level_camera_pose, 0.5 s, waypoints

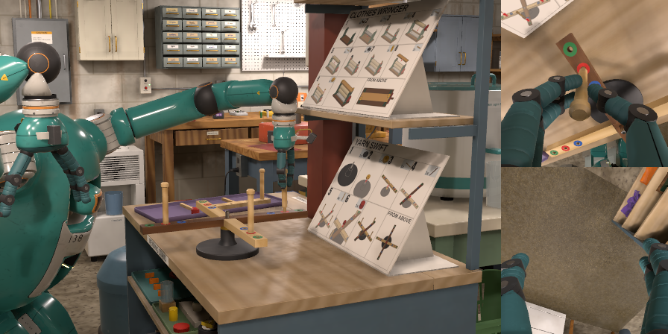R -355 231 1070, 0 100 0, 65 1 76, 126, tips 0 -75 146, 12 74 147, -12 74 147. L 86 301 1614, 1 100 4, -23 4 -97, 6, tips 0 12 145, 12 -11 146, -12 -12 146. Base. Camera 470, 0 16 99, 100 0 0
R411558518500600500565501576126t500500500i500500500m500500500 L522575653501600504477504403006t500500500i500500500m500500500 B500500500

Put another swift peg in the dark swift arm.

L522578653501600504477504403005m500501499
